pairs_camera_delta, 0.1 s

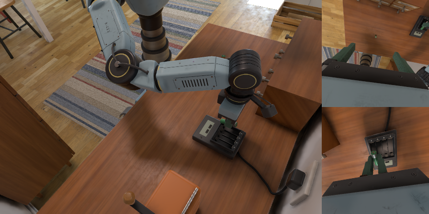R 206 43 650, 10 60 80, -56 69 -45, 13. L 253 -372 627, 11 60 79, -56 69 -45, 110. Camera 640, -11 -60 -79

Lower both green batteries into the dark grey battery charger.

R: position x=+4 y=+7 z=+8 grip=-1
